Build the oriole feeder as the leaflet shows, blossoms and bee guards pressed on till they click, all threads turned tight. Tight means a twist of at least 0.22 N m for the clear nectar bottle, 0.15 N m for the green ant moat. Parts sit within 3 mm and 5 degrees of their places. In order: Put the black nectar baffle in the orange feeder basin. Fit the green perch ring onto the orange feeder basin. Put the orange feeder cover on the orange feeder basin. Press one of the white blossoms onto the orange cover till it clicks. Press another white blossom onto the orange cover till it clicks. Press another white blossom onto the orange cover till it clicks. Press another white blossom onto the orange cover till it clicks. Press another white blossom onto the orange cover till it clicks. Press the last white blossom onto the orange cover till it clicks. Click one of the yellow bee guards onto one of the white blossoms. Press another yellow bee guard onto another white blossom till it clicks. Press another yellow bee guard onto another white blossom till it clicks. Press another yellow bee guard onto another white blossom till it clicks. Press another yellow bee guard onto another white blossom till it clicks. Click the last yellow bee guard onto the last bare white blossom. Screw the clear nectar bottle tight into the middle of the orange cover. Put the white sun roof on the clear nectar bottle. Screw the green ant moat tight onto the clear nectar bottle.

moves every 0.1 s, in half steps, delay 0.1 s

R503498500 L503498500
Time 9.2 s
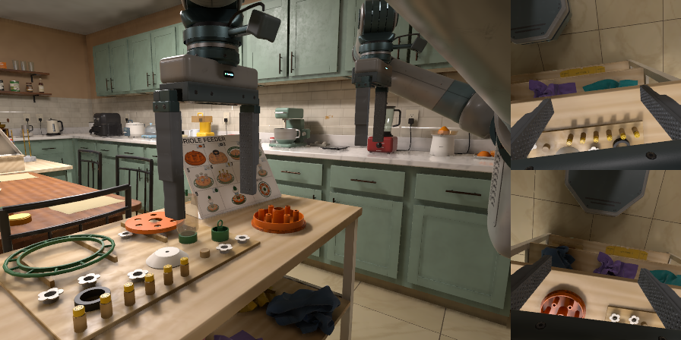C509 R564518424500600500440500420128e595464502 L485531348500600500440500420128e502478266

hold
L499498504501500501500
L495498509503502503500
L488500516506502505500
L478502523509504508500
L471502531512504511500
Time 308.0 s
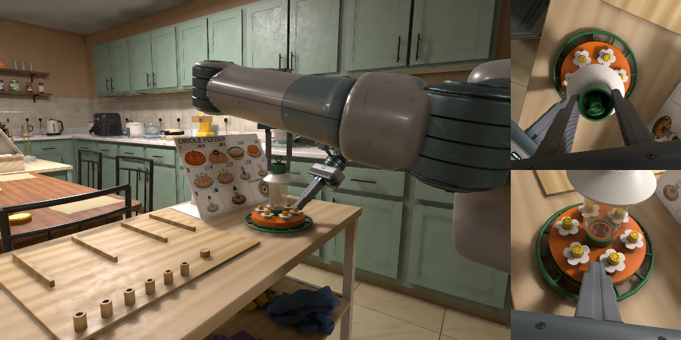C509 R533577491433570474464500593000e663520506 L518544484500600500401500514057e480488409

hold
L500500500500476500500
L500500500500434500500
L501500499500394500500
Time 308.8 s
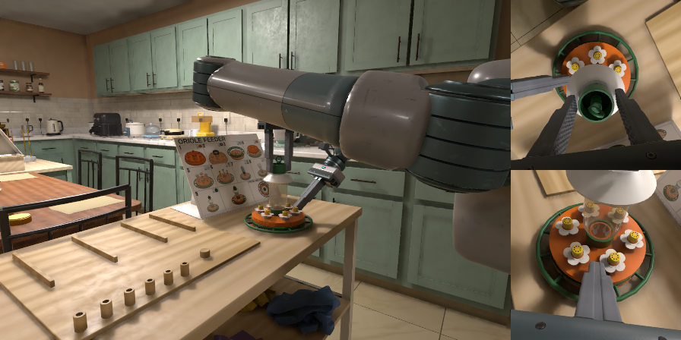C509 R533577491433570474464500593000e663520506 L518544484500600500418500442057e481486409

L499500499500356500500e506482500
L500500497500356500500
L501498499500356500500
L501498499501356501500
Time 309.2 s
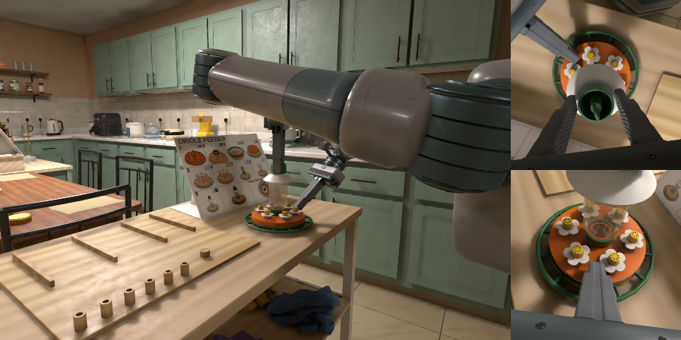C509 R533577491433570474464500593000e663520506 L518544484500600499485499401057e481483408

L499498499501356501500
L499498499503356500500
L500498497501356499500e506478497
L500498497501356499500
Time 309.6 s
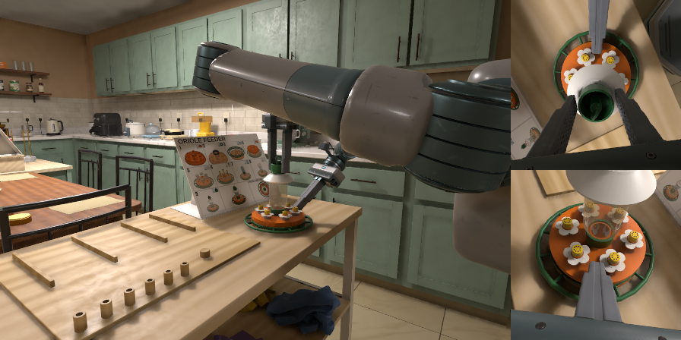C509 R533577491433570474464500593000e663520506 L518544484499600500560500420057e482480408

L500498497500356500500
L500498497500356500500
L499500499500356500500
L499500499500354500500
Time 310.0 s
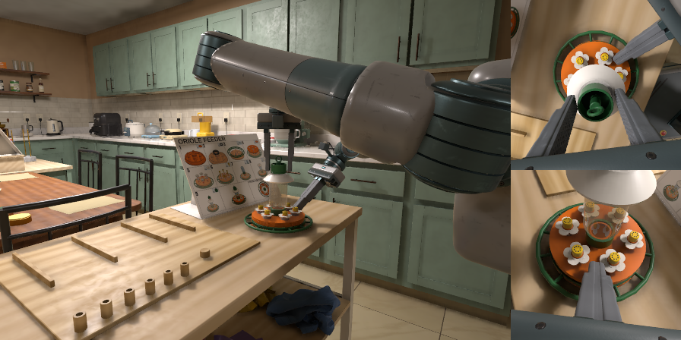C509 R533577491433570474464500593000e663520506 L518544484500600500599500487057e483476407

L499500499501354501500e513476501
L501498499501356501500
L500498497500356500500
L499498499501356499500e516470501
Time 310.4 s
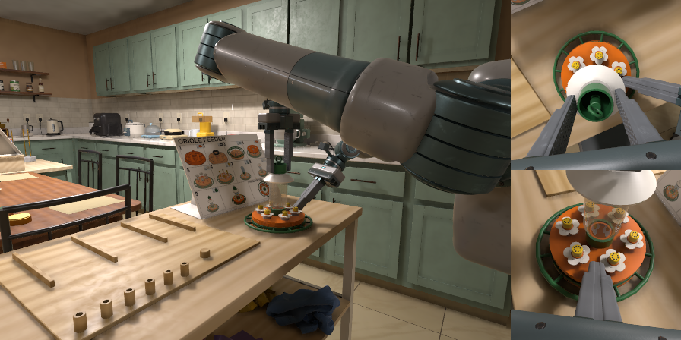C509 R533577491433570474464500593000e663520506 L518544484499600500578501562057e484472407

L499498499500356500500
L499498499500356500500
L501498499500356500500
L500498497501356501500
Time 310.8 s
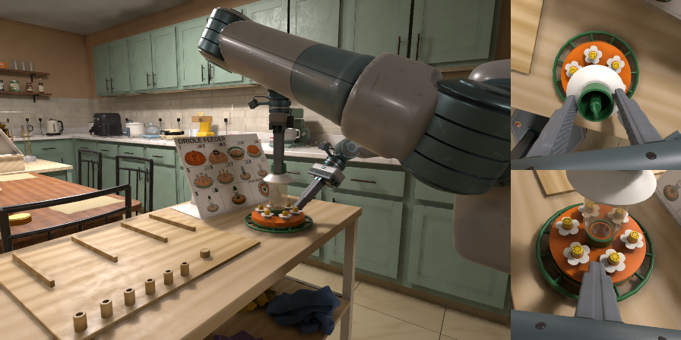C509 R533577491433570474464500593000e663520506 L518544484500600500510500600057e487466406

L500500497501356501500
L499498499500380500500
L499498499500422500500
L499498499
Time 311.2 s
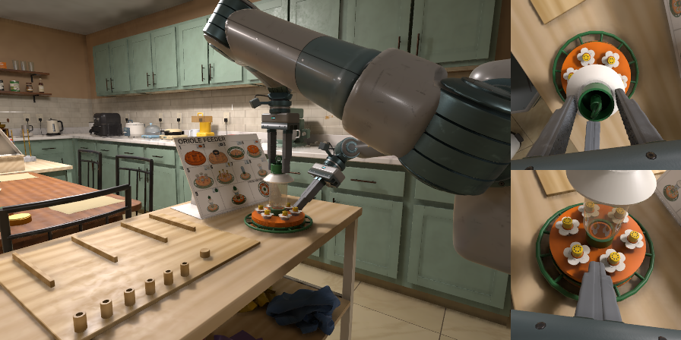C509 R533577491433570474464500593000e663520506 L518544484500600500440500580057e490461406

L500500497500486500500
L500500497500496500485
hold
hold
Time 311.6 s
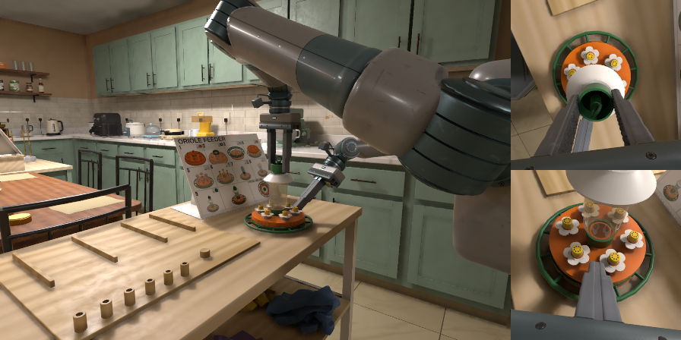C509 R533577491433570474464500593000e663520506 L518544484500600500432500573046e490460406

hold
L501498499500524500500
L501498499500566500500
L500500497500606500500
L500500497500630500500
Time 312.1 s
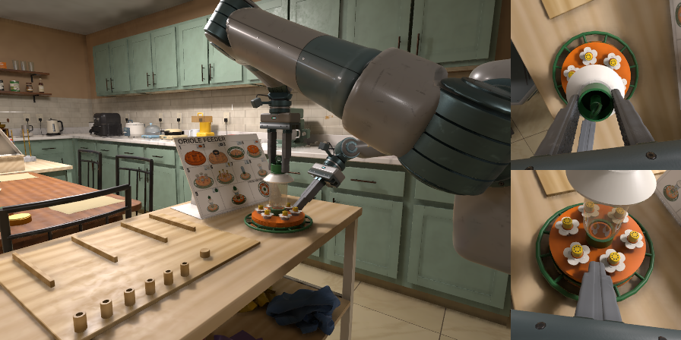C509 R533577491433570474464500593000e663520506 L518544484499600500441500581046e490461406

L500500497500640500500
L500500497500642500500e485534505
L500500497499644499500
L501500499499644499500
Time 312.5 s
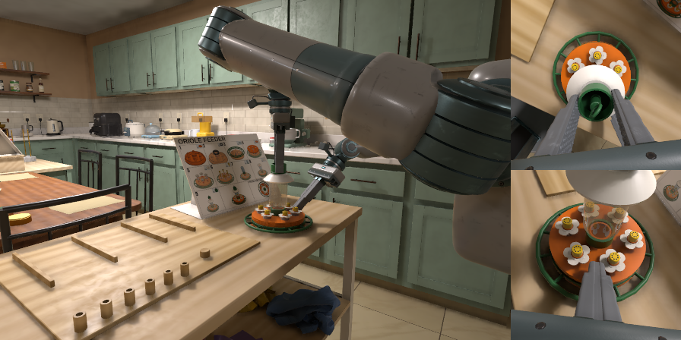C509 R533577491433570474464500593000e663520506 L518544484499600500511500599046e487466406

L500500500499644499500
L499500499499644499500
L500500497499644499500
L500500497500644500500e492528506
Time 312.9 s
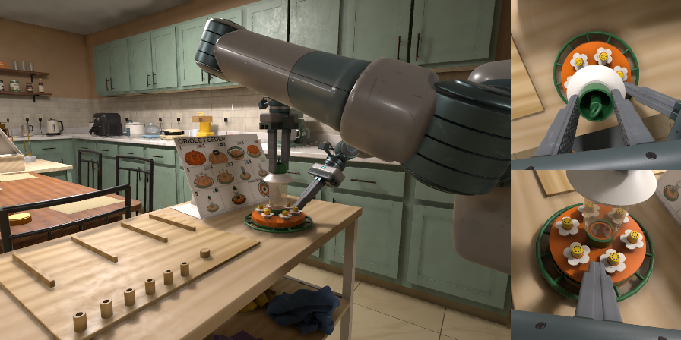C509 R533577490433570474464500593000e663520506 L518544484499600500579500561046e484471406

L501500499500644500500
L501500499500644500500
L501500499500644500500
L501500499500644500500
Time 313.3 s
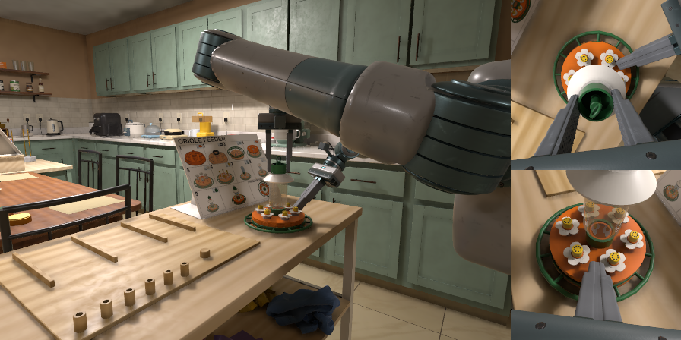C509 R533577491433570474464500593000e663520506 L518544484500600500599500486046e483475407

L501500499500644500500
L501500499500646500500
L501500499500646500500e499520507
L501500499500646500500
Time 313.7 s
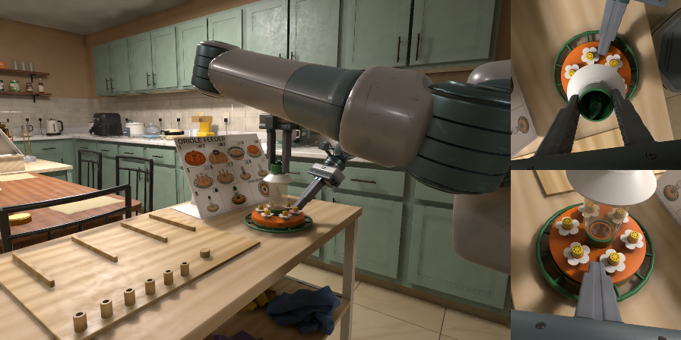C509 R533577490433570474464500593000e663520506 L518544484500600500559500419046e481480407

L501500499500644500500
L501500499500644500500
L501500499500644500500
L501500499500644500500
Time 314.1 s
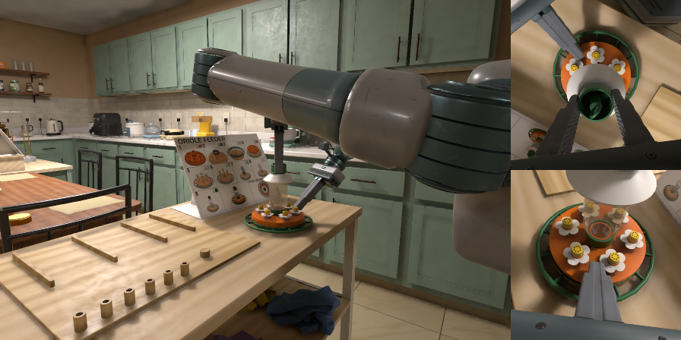C509 R533577491433570474464500593000e663520506 L518544484500600500483500401046e481483408

L501500499500644500500
L501500499500644500500
L501500499500646500500e500514503
L501500499500646500500
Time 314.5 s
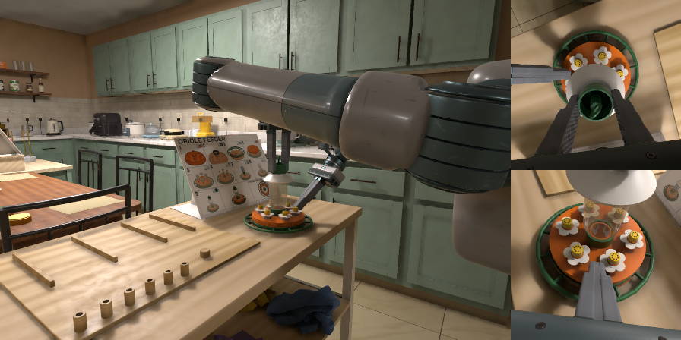C509 R533577491433570474464500593000e663520506 L518544485500600500418500443046e481486409

L500500497500622500500
L500500497500578500500
hold
hold
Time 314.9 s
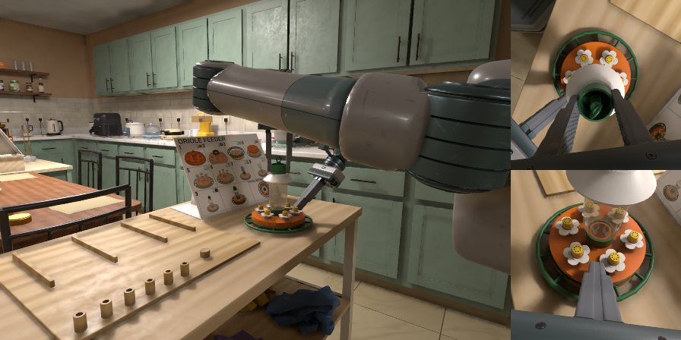C509 R533577491433570474464500593000e663520506 L518544485500600500400500508046e480488409

hold
hold
L500498497500500500511
hold
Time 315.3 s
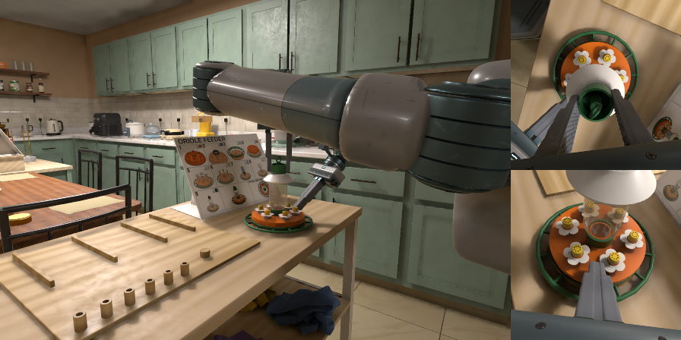C509 R533577491433570474464500593000e663520506 L518544485500600500401500514046e480488409

hold
hold
L500500500500492500500
L500500500500456500500
L501500499501414501500
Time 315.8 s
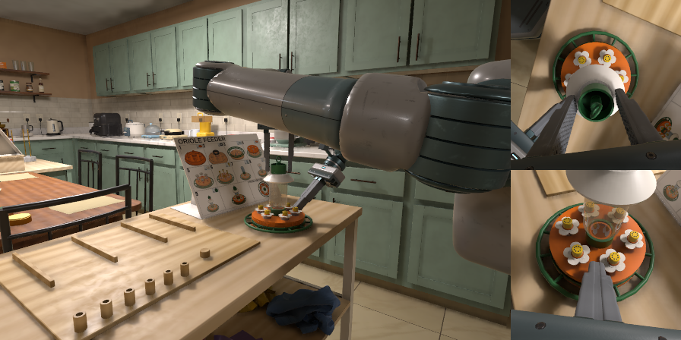C509 R533577491433570474464500593000e663520506 L518544484500600500401500513057e480488409

L500498497501380501500
L500498497501364501500
L499498499501358499500e501484496
L499498499501356499500
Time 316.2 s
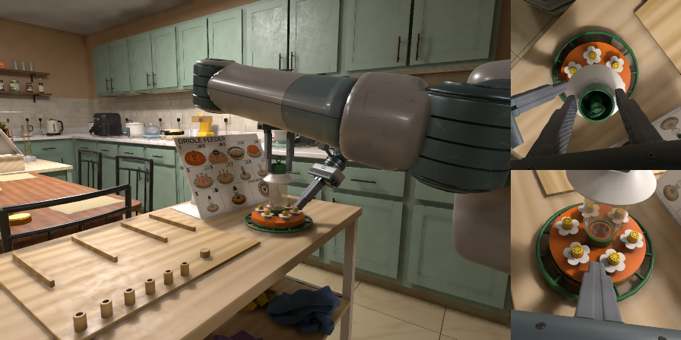C509 R533577491433570474464500593000e663520506 L518544484499600500409499459057e481486409

L499498499501356499500
L500500497500356500500
L500500497500356500500
L500498497500356500500
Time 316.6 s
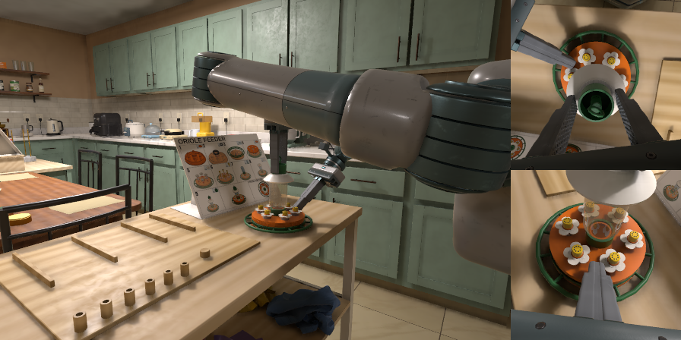C509 R533577491433570474464500593000e663520506 L518544484500600500465500406057e481484408

L501498499501356499500e506480500
L500498500503356500500
L499500499501356501500
L500498497500356500500
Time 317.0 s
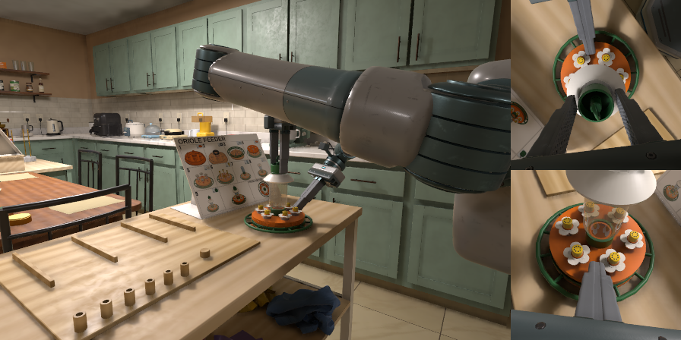C509 R533577491433570474464500593000e663520506 L518544485500600500543500410057e481480408

L500498497500356500500
L500498497501354499500
L500498497501354499500e510476501
L499498499501356501500
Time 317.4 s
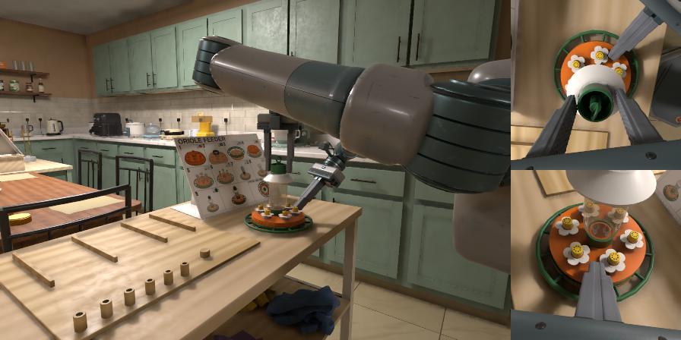C509 R533577491433570474464500593000e663520506 L518544484500600500595500468057e482477407

L499500499500356500500
L500500500500356500500
L500500497500356500500
L500498497500356500500
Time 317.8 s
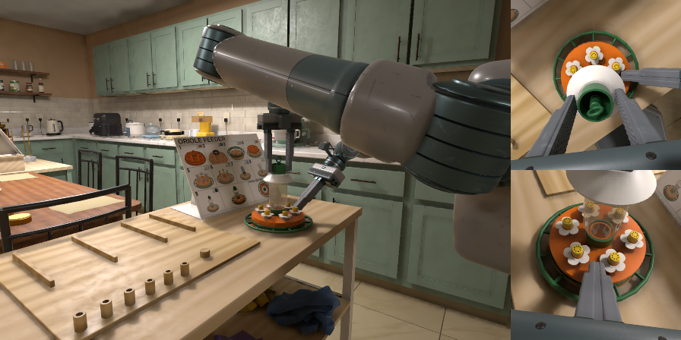C509 R533577491433570474464500593000e663520506 L518544484500600500589500546057e484473407

L500498497501356501500e517468499
L499498499501356501500
L499498499501356501500
L499498499501356499500
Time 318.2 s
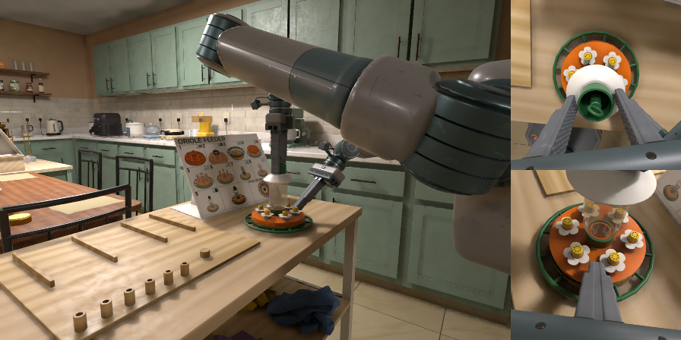C509 R533577491433570474464500593000e663520506 L518544484500600500529500596057e486468406

L500498497501356499500
L500500497500362500500
L500498497500400500500
L500498500500442500500
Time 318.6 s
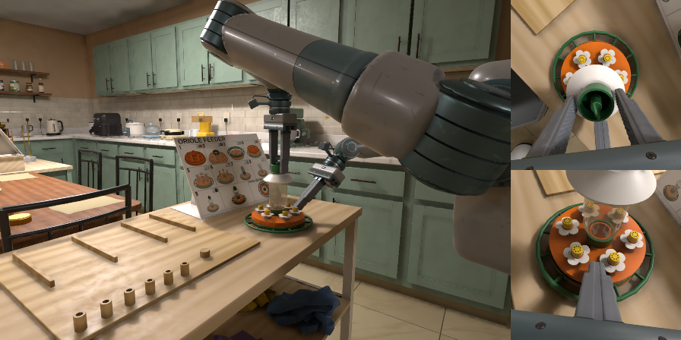C509 R533577491433570474464500593000e663520506 L518544484500600500453500588057e488463405

hold
L499498499500492500485
hold
hold
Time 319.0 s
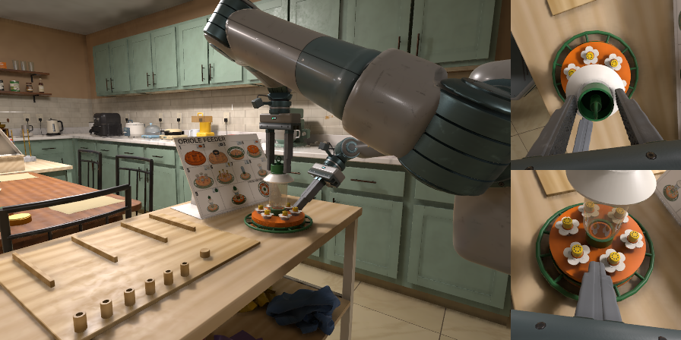C509 R533577491433570474464500593000e663520506 L518544485500600500432500573056e490461406

hold
L500500497500508500500
L500500497500544500500
L500500497500588500500
